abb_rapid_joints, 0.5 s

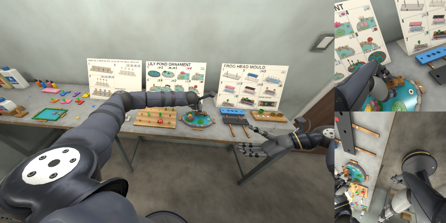R joints 53 29 -40 76 100 -93 117, 557 -62 129, -21 98 -4, -9 -6 -99, 96, tips 15 -12 123, 21 106 124, 4 106 125, -13 107 122, -28 104 102. L joints 73 40 -84 85 42 -57 96, 692 186 49, 20 -37 -91, -87 -49 1, 19, tips 15 -23 124, 15 -71 125, 7 -43 73, -10 -41 63, -22 -40 57. Torso joints 629. Base. Head 35 42. Camera 119 48 548, 61 43 -67, 57 -82 0
T_ROB_R: MoveAbsJ [53.5,28.5,-40.3,75.8,100.2,-92.7,116.8], vmax, fine, tool0;
T_ROB_R: g_MoveTo 96.0;
T_ROB_R: Set_thumb [14.9,-12.1,123.1];
T_ROB_R: Set_index [21.1,105.7,124.2];
T_ROB_R: Set_middle [4.0,106.3,125.3];
T_ROB_R: Set_ring [-12.5,106.7,121.6];
T_ROB_R: Set_little [-28.2,104.4,102.2];
T_ROB_L: MoveAbsJ [73.3,40.1,-83.8,85.5,41.9,-56.9,95.8], vmax, fine, tool0;
T_ROB_L: g_MoveTo 18.8;
T_ROB_L: Set_thumb [15.5,-23.1,124.1];
T_ROB_L: Set_index [15.4,-70.6,125.1];
T_ROB_L: Set_middle [6.7,-43.2,72.9];
T_ROB_L: Set_ring [-10.0,-41.3,62.9];
T_ROB_L: Set_little [-21.9,-40.3,57.0];
Set_torso [629.5];
Set_base [0.0,0.0,0.0];
Set_head [35.0,42.0];

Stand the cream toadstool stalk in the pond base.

T_ROB_R: MoveAbsJ [53.5,28.6,-40.3,76.0,100.2,-92.7,117.0], vmax, fine, tool0;
T_ROB_R: Set_thumb [14.9,-12.0,123.1];
T_ROB_L: MoveAbsJ [76.0,44.0,-84.0,90.8,44.7,-59.3,94.9], vmax, fine, tool0;
T_ROB_L: g_MoveTo 18.7;
T_ROB_L: Set_thumb [15.5,-23.3,124.1];
T_ROB_L: Set_index [15.4,-70.5,125.0];
T_ROB_L: Set_middle [5.7,-43.2,74.1];
T_ROB_L: Set_ring [-10.0,-40.2,65.3];
T_ROB_L: Set_little [-20.9,-38.8,59.5];
